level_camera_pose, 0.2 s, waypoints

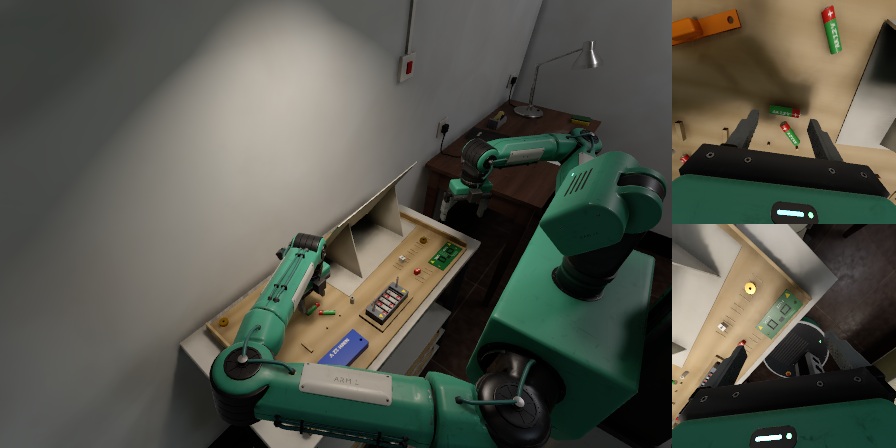R 384 686 839, -1 100 0, 99 1 15, 110. L -77 818 616, -1 100 0, 66 1 75, 69. Camera 882, -1 65 76, 100 1 0
R596671460499600500599501515110 L481705404499600500566501575069

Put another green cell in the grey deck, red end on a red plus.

L481706404499600500566501575064
